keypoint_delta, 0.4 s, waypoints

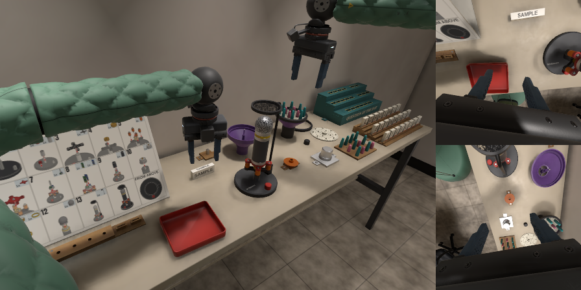R 283 243 778, 0 100 0, -60 0 80, 80. L -24 416 590, 0 100 0, 97 0 24, 59. Camera 587, 2 54 84, 100 -4 0

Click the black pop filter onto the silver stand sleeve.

done
